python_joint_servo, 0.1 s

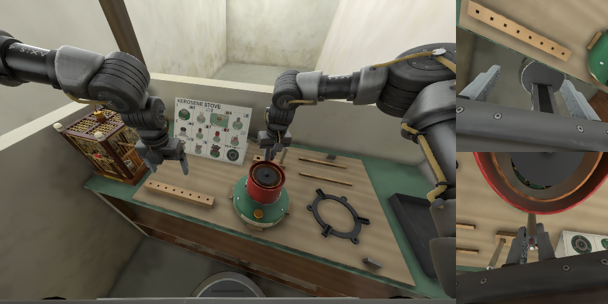R joints 108 19 -114 93 -71 16 158, 555 -168 195, -1 0 -100, -8 100 0, 15. L joints 123 27 -115 124 -67 20 -1, 440 189 260, 0 0 -100, -8 -100 0, 97. Torso joints 754. Base. Head 0 45. Camera 131 0 652, 70 0 -71, 0 -100 0
right.servo_j([1.887, 0.333, -1.992, 1.624, -1.243, 0.287, 2.762])
right.gripper.move(0.015)
left.servo_j([2.144, 0.477, -2.002, 2.158, -1.163, 0.341, -0.013])
left.gripper.move(0.097)
torso.move(0.754)
base.move(0.000, 0.000, 0.000)
head.move(-0.002, 0.789)

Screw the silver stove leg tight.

right.servo_j([1.887, 0.333, -1.992, 1.623, -1.243, 0.287, 2.761])
right.gripper.move(0.025)
left.servo_j([2.144, 0.476, -2.002, 2.157, -1.163, 0.341, -0.012])
